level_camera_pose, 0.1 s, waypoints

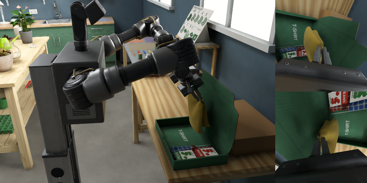R 290 562 1164, 52 82 22, -82 55 -12, 7. L 268 564 1301, 56 83 -5, 82 -55 13, 7. Base. Camera 1658, -1 41 91, 100 2 0
R573641541552582522418555488007 L567641575556583495582445513007 B500500500

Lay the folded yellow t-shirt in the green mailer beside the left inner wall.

R577642544557579523421561488005 L571643578561579496579439512006 B500500499
